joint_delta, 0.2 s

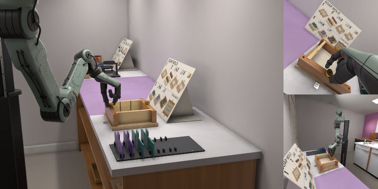R joints -104 25 100 -33 -102 47, 34 593 102, 0 0 -100, 73 68 0, 7, tips 2 37 149, 37 72 150, 9 54 84, -14 50 75. Torso joints 686. Base. Camera 984 -833 559, -46 85 -24, 88 48 -1

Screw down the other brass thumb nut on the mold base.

R500500500500500500493t505509499i497492498m500500499r500500499 B500500500
